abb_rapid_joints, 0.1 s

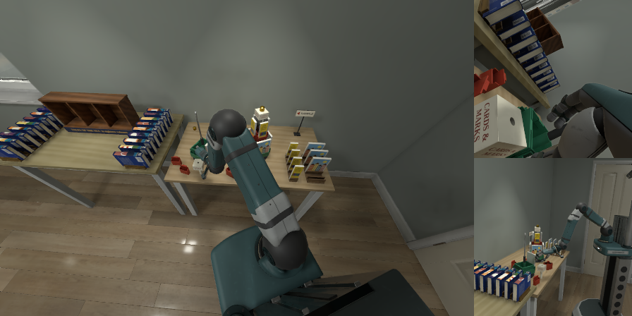R joints -13 50 113 -52 -21, 668 144 148, 57 -9 -82, 75 47 47, 48, tips 15 15 125, 21 78 126, 5 78 126. Torso joints 646. Base. Head -19 50. Camera 13 149 873, 60 -21 -77, -32 -95 0
MoveAbsJ [-13.1,50.0,113.4,-51.7,-21.2], vmax, fine, tool0;
g_MoveTo 48.4;
Set_thumb [14.8,14.8,124.7];
Set_index [21.3,78.2,125.5];
Set_middle [4.5,78.4,125.6];
Set_torso [645.6];
Set_base [0.0,0.0,0.0];
Set_head [-18.7,50.3];

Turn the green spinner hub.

MoveAbsJ [-10.8,60.6,112.7,-70.0,-10.5], vmax, fine, tool0;
g_MoveTo 48.8;
Set_thumb [14.9,14.6,124.8];
Set_middle [4.5,78.5,125.6];
Set_base [-0.2,0.0,0.0];
Set_head [-18.8,50.3];
